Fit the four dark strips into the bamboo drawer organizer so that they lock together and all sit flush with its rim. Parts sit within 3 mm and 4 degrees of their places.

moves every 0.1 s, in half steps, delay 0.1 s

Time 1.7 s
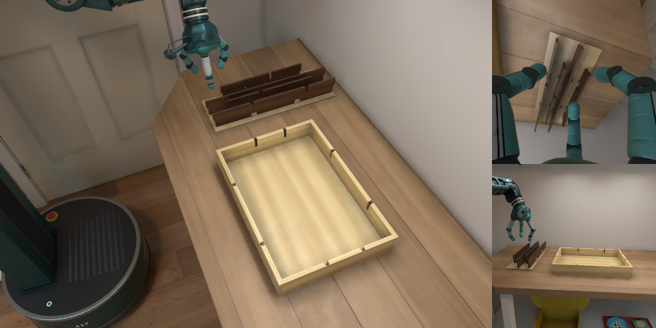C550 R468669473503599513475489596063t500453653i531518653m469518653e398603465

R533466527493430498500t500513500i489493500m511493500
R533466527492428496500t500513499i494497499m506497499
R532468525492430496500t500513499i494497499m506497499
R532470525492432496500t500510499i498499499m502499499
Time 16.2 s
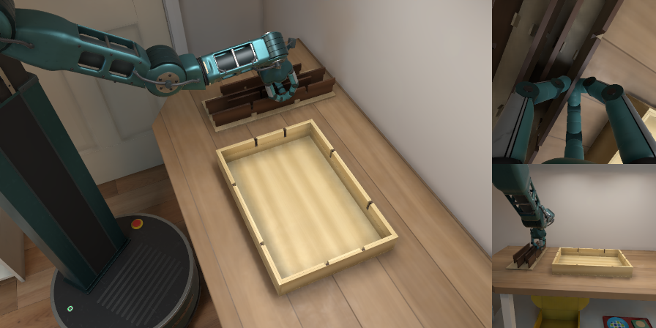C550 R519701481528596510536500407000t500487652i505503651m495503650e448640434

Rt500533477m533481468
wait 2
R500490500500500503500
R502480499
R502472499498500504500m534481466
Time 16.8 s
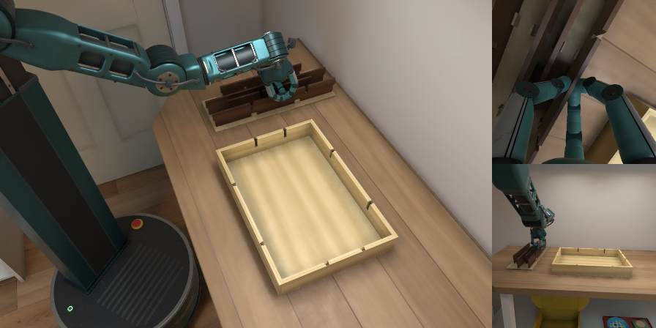C550 R519699481527596510536500407000t500487652i505503651m495503650e449639434

R500466500
R500456500
R497450500498500501500
R500446500
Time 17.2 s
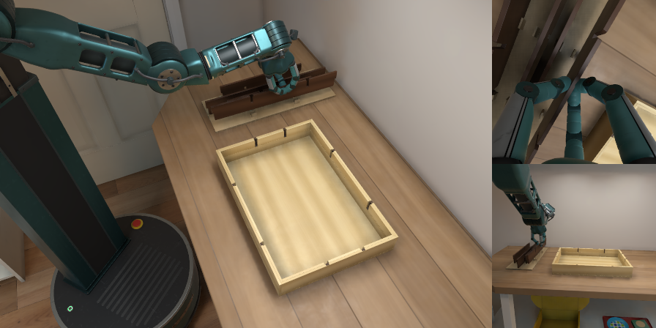C550 R519691481525596509536500407000t500487652i505503651m495503650e449638434

R500450500
R500468500
R500488500
hold
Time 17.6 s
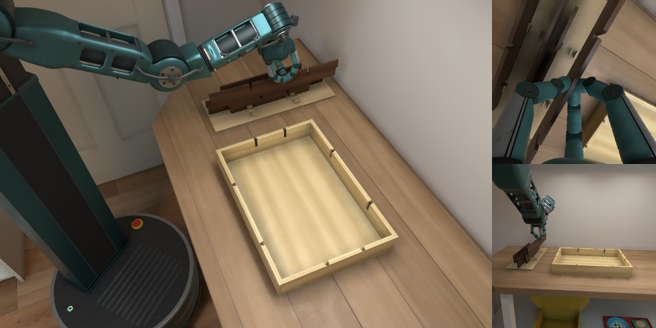C550 R519683481525596509536499407000t500487652i505503651m495503650e450637435

hold
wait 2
R498498501
hold
hold
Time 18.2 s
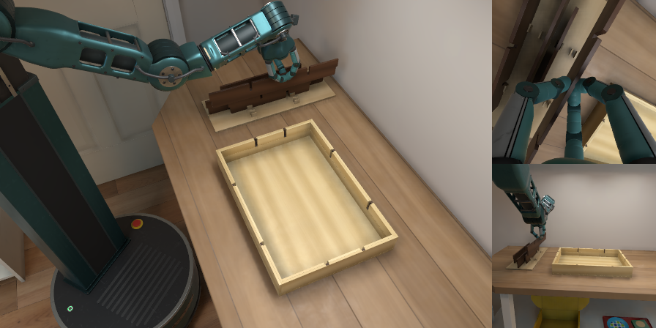C550 R519683481525596509536499407000t500487652i505503651m495503650e450637435

R500500500
hold
R500498497501502502500
R503496479500510503500
R508496457498518501500
R513496434497528500500
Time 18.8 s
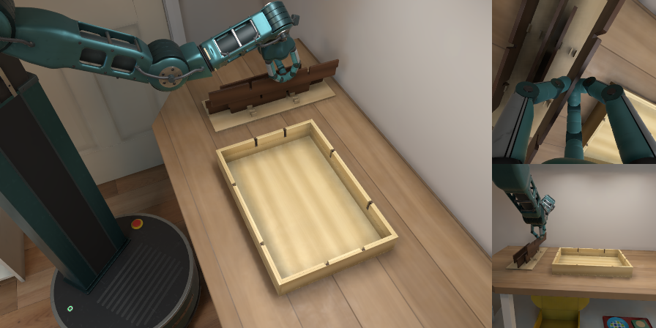C550 R519682478524597508531500405000t500487652i505503651m495503650e450638433

R517496418498538501500
R521494407498544501500
R521496401498544501500
R521498401498544501500
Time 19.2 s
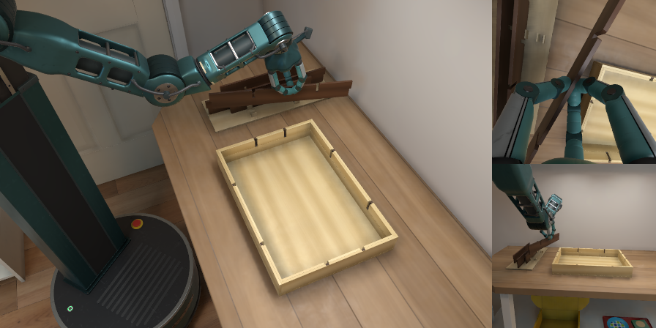C550 R523682460525597500504499400000t500487652i505503651m495503650e448643425

R521498401497546500500
R521498401497546500500
R521498401498546501500
R521498401498546501500
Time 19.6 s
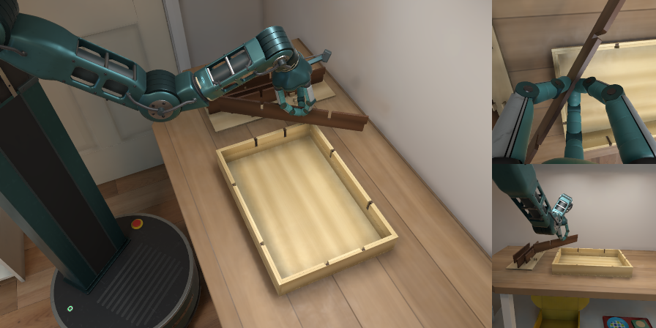C550 R528681439522597491470498405000t500487652i505503651m495503650e447646417

R521498401497546500500
R521498401497548500500
R518500401499548498500
R518500401499548498500
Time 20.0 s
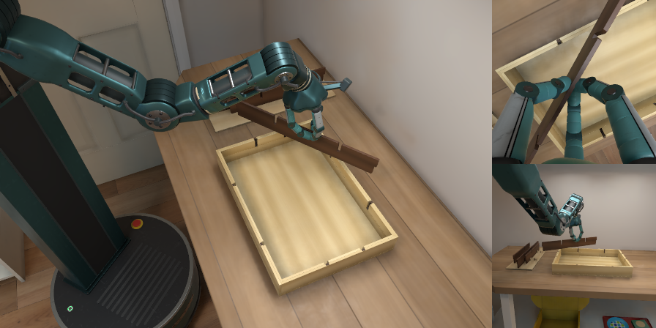C550 R532681419518597484443497418000t500487652i505503651m495503650e448645412

R518504404497550497500
R514508417497546497500
R510514437499542498500
R506516464499534498500
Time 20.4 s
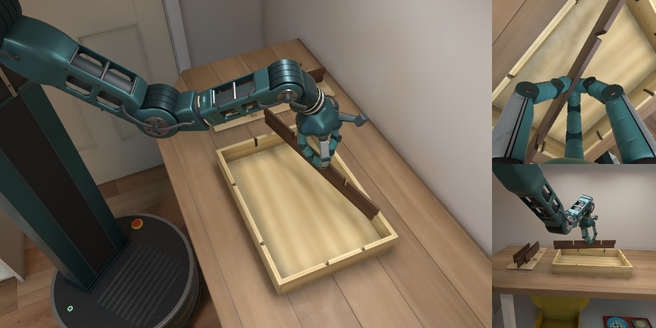C550 R535683397511597477415497447000t500487652i505503651m495503650e450643405

R504516483497524497500
R500510494499512498500
hold
hold
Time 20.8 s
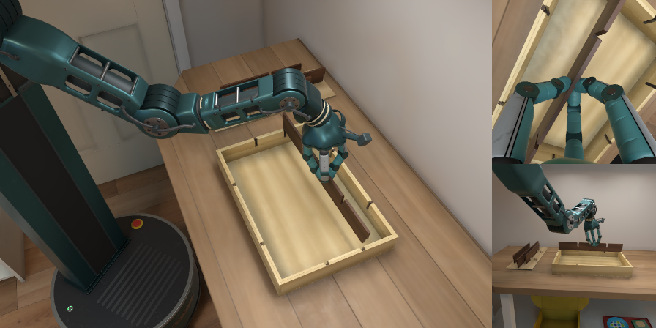C550 R536686394508597475408498460000t500487652i505503651m495503650e450643405

hold
R500506500500502497500
R500512500500504497500
R498514501
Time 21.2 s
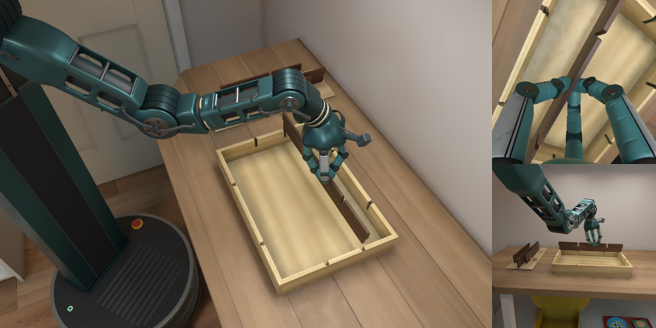C550 R536686394509596475408498461000t500487652i505503651m495503650e450643405

R498514501
R500516500
R500514500
R500510500
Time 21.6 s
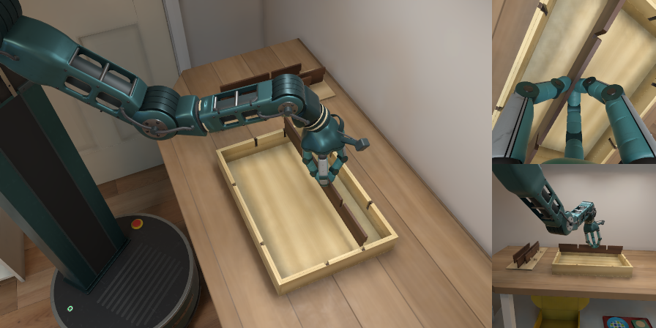C550 R536690394509596475408499462000t500487652i505503651m495503650e449644405

hold
hold
hold
R497508500500502500500
R497518500
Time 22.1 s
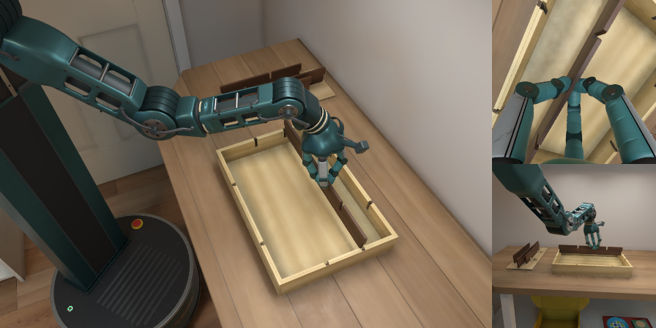C550 R536691394509596475408499462000t500487652i505503651m495503650e449644405

R498522501
R500520500
R500514497
R500508497
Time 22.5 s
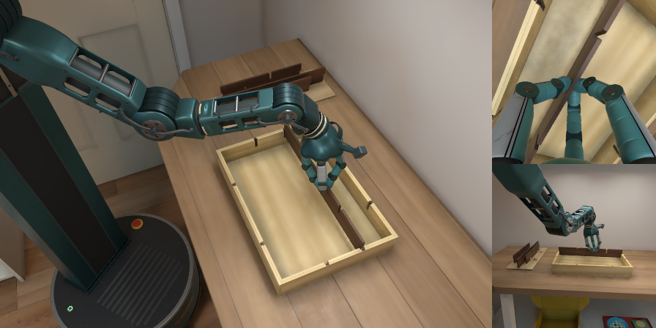C550 R536695394509596475407499463000t500487652i505503651m495503650e448645405

R500504500
R500504503
R500504503
R500504500
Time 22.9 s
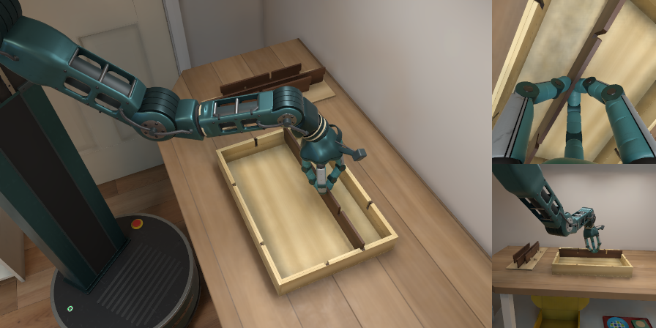C550 R536696394509596475407499463000t500487652i505503651m495503650e448645405

hold
hold
hold
R502506499
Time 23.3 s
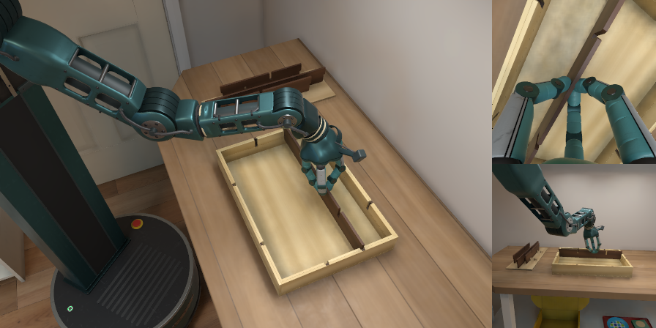C550 R536697394509596475407499463000t500487652i505503651m495503650e448645405

R502514499
R499518498
R499516498
R500512500
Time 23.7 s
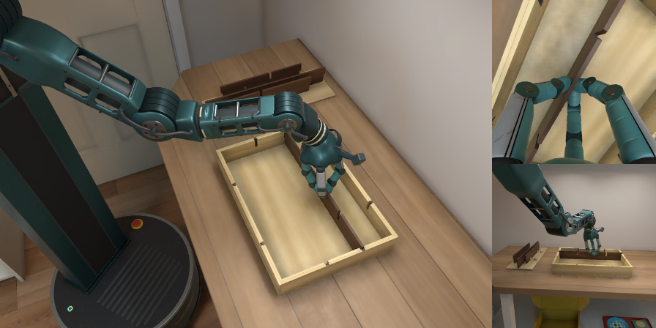C550 R536700394509596475407499463000t500487652i505503651m495503650e448645405

R500508500
hold
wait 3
Rt500518490i480489485m519489486
Rt500500501i499500500m501500500
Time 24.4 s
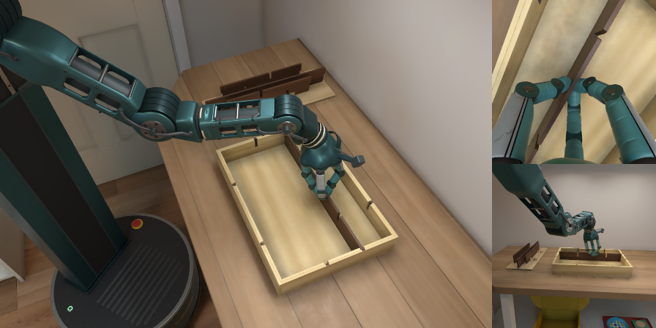C550 R536701393509596475407499463000t500487652i505503651m495503650e448645405

Rt500499500i501500500m499500500
Rt500499500i501501500m499501500
Rt500499499i501501499m499501499
Rt500499499i501501499m498501499
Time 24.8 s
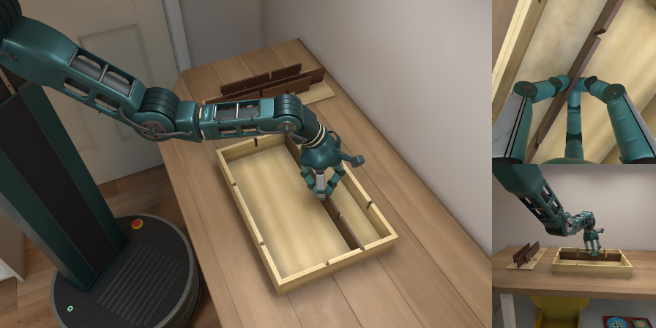C550 R536701394509596475407499463006t500484653i508505652m493504651e448645405

Rt500493499i509505500m491505501
Rt500492499i511506500m489507501
Rt500495500i509505501m491505502
Rt500501500i504502501m496502501
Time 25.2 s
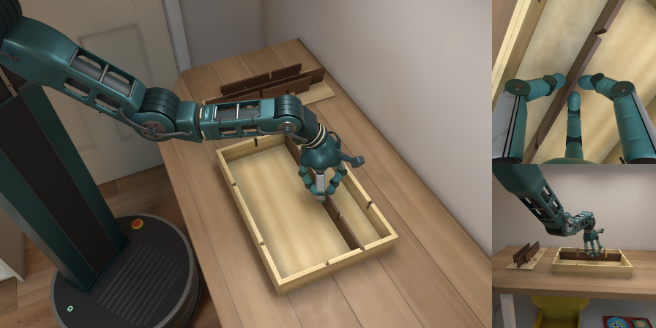C550 R536701394509596475407499463025t500476652i517510652m483510651e448645405

hold
hold
hold
R500476500
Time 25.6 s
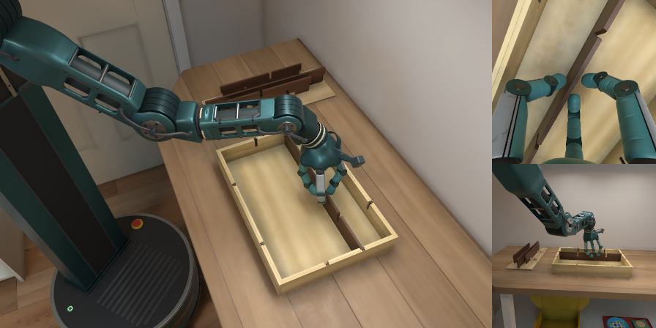C550 R536701394509596475407499463025t500479652i518510652m482510652e448645405

R498452501
R496440511503496500500
R493444529506490500500t500502500i498499500m502499500
R485460560507486499500t500503499i495497498m504498498
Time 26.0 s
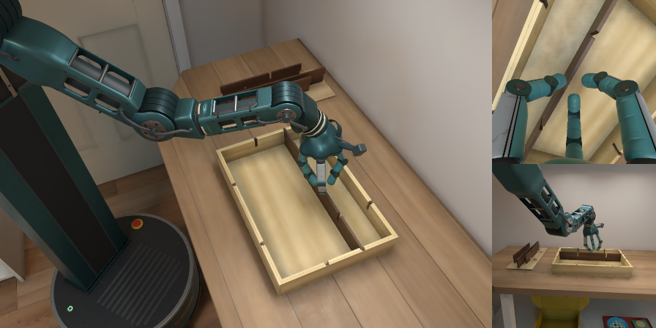C550 R535690396510597477409500460024t500480652i518510652m483510652e448645406

R477478587508486501500t500512495i484491491m516491492
R472492600508486501500t500502500i497498499m503498499
R473494601507486499500t500508497i490494495m510494495
R470498601507486499500t500495503i508505505m492505505
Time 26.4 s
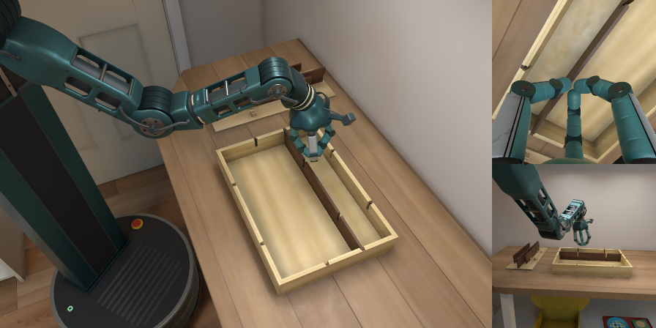C550 R530687417513598484414503450006t500486650i509505649m491505649e444650413

R472498600509486498500m493504504
R472500600509486498500t500494503
R472500600509486498500
R469500600509486498500
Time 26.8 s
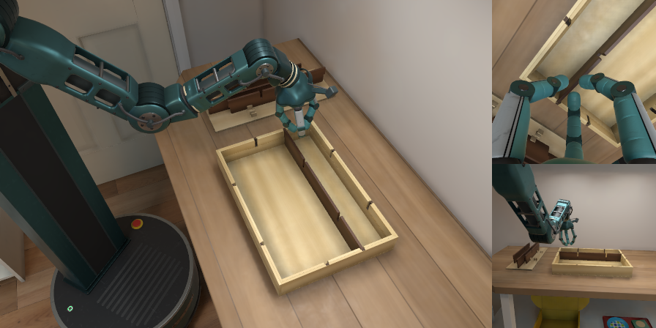C550 R524687438516598491419508441019t500482652i515509652m485509652e439653420

R469498600507486496500
R469500600507486496500
R469500600507486496500
R469500600507486496500
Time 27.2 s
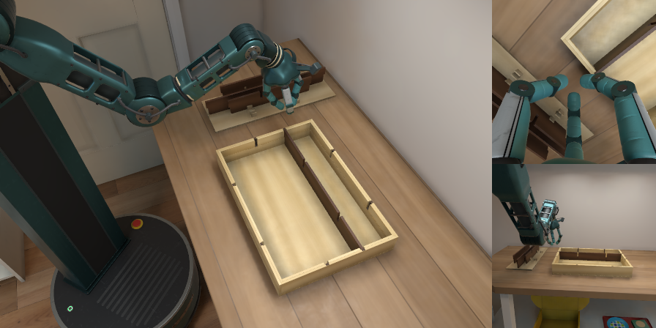C550 R517687460519598498426513434019t500482653i516509653m485509652e435655428

R467502598508486494500
R467506598508486494500
R468510592509484492500
R474518574508484491500
